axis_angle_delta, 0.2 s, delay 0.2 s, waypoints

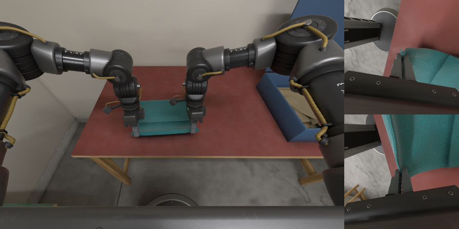R 433 -91 76, -34 -2 -94, 94 6 -34, 4. L 416 152 76, -34 -3 -94, 94 7 -34, 4. Base. Head 0 52. Camera 122 0 579, 62 0 -79, 0 -100 0

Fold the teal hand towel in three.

right position: 0.2 0.0 -0.2; rotation: -0.65 -0.74 0.16 0.2; gripper: 0.1
left position: 0.1 -0.1 -0.1; rotation: -0.06 0.97 -0.22 0.2; gripper: 0.2
base: 7.0 0.0 -0.1
head: 0.2 0.0
